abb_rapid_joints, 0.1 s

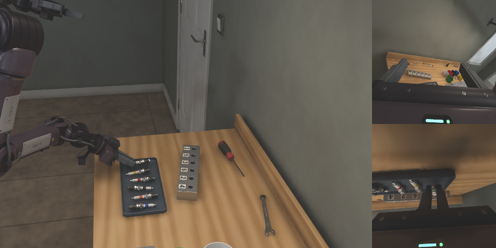R joints -24 -5 -19 97 56 -21 7, 396 -253 892, 58 -52 -63, 67 74 0, 9. L joints 30 53 -18 113 -49 32 -94, 486 78 1343, 15 -99 -7, -89 -17 43, 110. Torso joints 915. Camera -401 -988 1673, 73 47 -50, 55 -83 3
T_ROB_R: MoveAbsJ [-24.4,-4.9,-19.4,97.2,56.2,-20.8,7.1], vmax, fine, tool0;
T_ROB_R: g_MoveTo 9.4;
T_ROB_L: MoveAbsJ [30.0,53.3,-18.1,112.8,-48.7,32.2,-94.1], vmax, fine, tool0;
T_ROB_L: g_MoveTo 110.0;
Set_torso [915.5];

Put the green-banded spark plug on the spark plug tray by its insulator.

T_ROB_R: MoveAbsJ [-23.9,-5.0,-19.0,95.3,55.4,-20.2,8.4], vmax, fine, tool0;
T_ROB_R: g_MoveTo 0.0;
